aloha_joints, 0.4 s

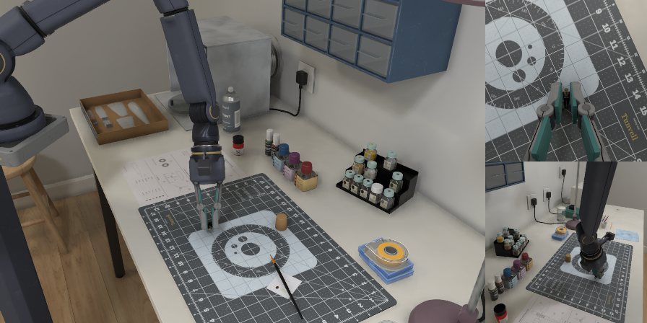R joints -45 61 -16 110 -39 21 -38, 469 96 31, 18 -43 -89, -92 -38 0, 9. Camera 764 -583 614, -27 82 -51, 95 31 -1
[-0.782, 1.064, -0.281, 1.926, -0.680, 0.360, -0.671, 0.10]

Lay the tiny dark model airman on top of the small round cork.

[-0.695, 0.938, -0.208, 1.872, -0.729, 0.466, -0.867, 0.07]
